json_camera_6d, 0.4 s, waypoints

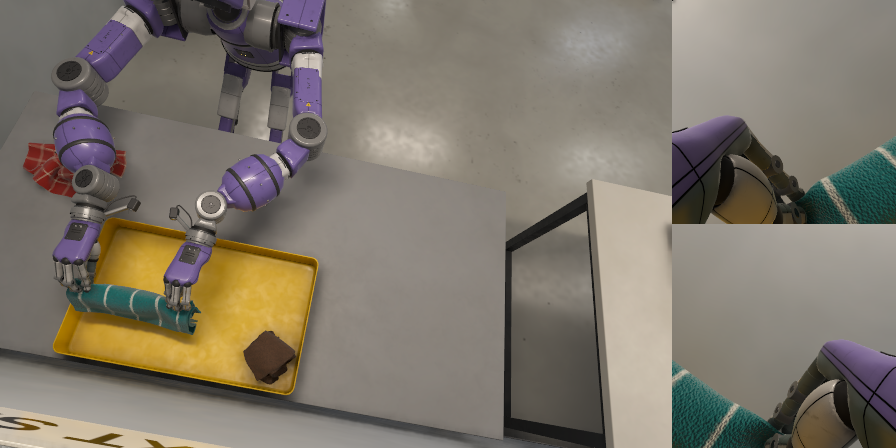R -541 132 855, -15 91 39, 1 39 -92, 5, tips 15 30 124, 21 49 125, 5 52 126, -13 48 122. L -349 173 865, -24 89 39, 8 -38 92, 0, tips 19 -35 125, 26 -50 126, 5 -49 126, -12 -47 121. Base. Camera 1882, 12 -36 -93
{"right": {"position": [-0.541, 0.132, 0.855], "rotation": [0.988, 0.135, 0.071, 0.012, 0.394, -0.919], "gripper": 0.005, "thumb": [0.015, 0.030, 0.124], "index": [0.021, 0.049, 0.125], "middle": [0.005, 0.052, 0.126], "ring": [-0.013, 0.048, 0.122]}, "left": {"position": [-0.349, 0.173, 0.865], "rotation": [-0.966, -0.257, -0.021, 0.081, -0.379, 0.922], "gripper": 0.000, "thumb": [0.019, -0.035, 0.125], "index": [0.026, -0.050, 0.126], "middle": [0.005, -0.049, 0.126], "ring": [-0.012, -0.047, 0.121]}, "base": [0.000, 0.000, 0.000]}

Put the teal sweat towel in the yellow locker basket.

{"right": {"position": [-0.546, 0.154, 0.861], "rotation": [0.987, 0.138, 0.077, 0.028, 0.325, -0.945], "gripper": 0.001, "thumb": [0.018, 0.057, 0.115], "index": [0.019, 0.033, 0.118], "middle": [0.005, 0.043, 0.121], "ring": [-0.013, 0.047, 0.121]}, "left": {"position": [-0.356, 0.194, 0.870], "rotation": [-0.966, -0.259, -0.023, 0.060, -0.309, 0.949], "gripper": 0.000, "thumb": [0.018, -0.062, 0.114], "index": [0.019, -0.035, 0.119], "middle": [0.005, -0.039, 0.121], "ring": [-0.012, -0.048, 0.121]}, "base": [0.000, 0.000, 0.000]}
